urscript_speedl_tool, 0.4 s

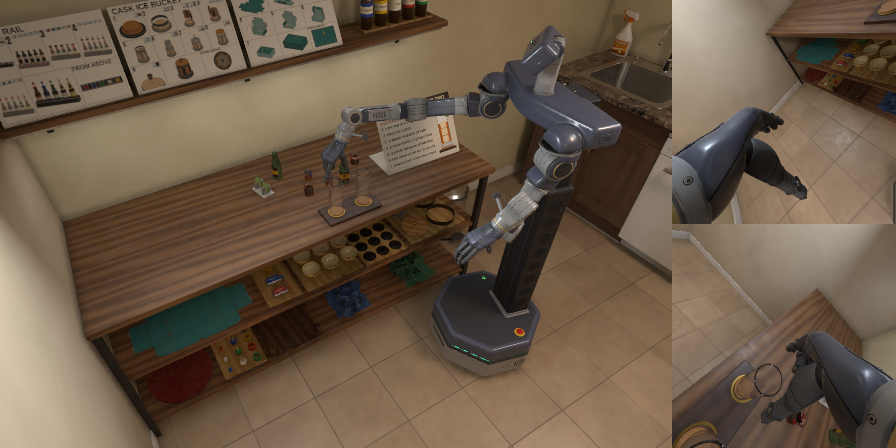R -37 1108 1536, 0 100 0, -71 0 -70, 71, tips 15 -12 123, 15 103 125, 6 43 75, -10 40 66, -21 39 59. L 426 1135 1101, -1 100 4, 98 1 21, 96, tips 15 12 123, 21 -106 124, 4 -106 125, -13 -107 122, -28 -104 102. Base. Camera 1328, -2 67 74, 100 3 0

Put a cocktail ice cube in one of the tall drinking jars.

speedl(in_tool([-0.012, -0.024, -0.008, 0.00, -0.03, 0.11]), a=5) # right
rq_move(120) # right
set_thumb([0.000, 0.040, 0.005]) # right
set_index([-0.002, -0.036, 0.005]) # right
set_middle([0.000, 0.000, 0.000]) # right
set_ring([0.000, 0.000, 0.000]) # right
set_little([0.000, 0.000, 0.000]) # right
speedl(in_tool([0.000, 0.000, 0.000, 0.00, 0.00, 0.00]), a=5) # left
rq_move(0) # left
set_thumb([0.000, 0.000, 0.000]) # left
set_index([0.000, 0.000, 0.000]) # left
set_middle([0.000, 0.000, 0.000]) # left
set_ring([0.000, 0.000, 0.000]) # left
set_little([0.000, 0.000, 0.000]) # left
set_base([0.000, 0.000, 0.000])
